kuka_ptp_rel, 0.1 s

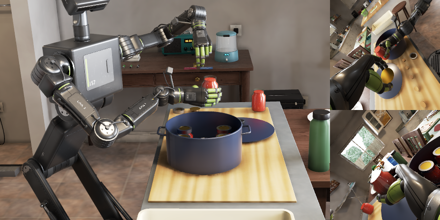R joints 47 -2 -72 94 -18 -43 146, 467 269 1026, 15 98 -9, 99 -15 0, 50, tips 15 11 124, 20 76 125, 4 76 125, -13 78 121, -28 80 109. L joints 119 97 -90 115 116 -84 -25, 335 380 1101, 1 0 -100, -66 75 0, 47, tips 15 -15 124, 24 -77 126, 6 -77 125, -10 -40 65, -21 -39 58. Torso joints 411. Base. Camera 1488 -1437 1634, -56 76 -33, 81 58 -5

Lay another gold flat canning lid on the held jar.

R: GRIP(35.4)
L: PTP_REL {A1 -0.85, A2 -4.46, A3 -0.05, A4 -1.62, A5 0.13, A6 1.60, A7 1.01}
L: GRIP(45.3)
